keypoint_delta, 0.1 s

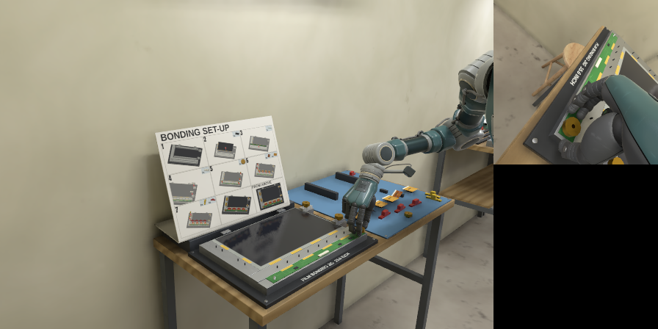R 333 519 1053, -1 100 -1, -66 -1 -75, 36, tips 15 21 125, 23 72 126, 6 72 125, -10 40 66, -22 39 60. Base. Camera 565, 0 30 95, 100 -1 0

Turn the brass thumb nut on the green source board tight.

R500500499502501507501501496t499500500i500500500m500500500r500500500l500500499 B500500500
